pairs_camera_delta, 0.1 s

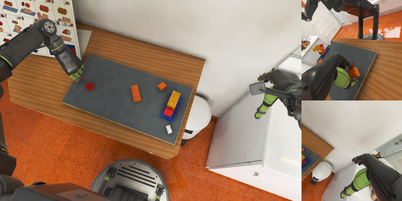R 310 -13 540, 0 36 93, 32 -88 34, 96, tips 15 -12 123, 21 106 124, 4 106 125, -13 107 122, -28 104 102. L -336 -108 854, 1 36 93, -62 -73 28, 14, tips 15 -26 124, 15 -67 125, 6 -43 69, -10 -40 61, -21 -40 55. Base. Camera 1563, 0 -36 -93

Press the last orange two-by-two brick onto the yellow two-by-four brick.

R: position x=+0 y=+0 z=+0 | L: position x=+0 y=-3 z=-7 rotation rx=-0.1 ry=+0.0 rz=+0.0 grip=-14 thumb thumb_x=+1 thumb_y=-16 thumb_z=-4 index index_x=+2 index_y=+16 index_z=-4 middle middle_x=+0 middle_y=+0 middle_z=-3 ring ring_x=+0 ring_y=+0 ring_z=-3 little little_x=+0 little_y=+0 little_z=-1 | base forward=+0 left=+0 turn_left=+0.0
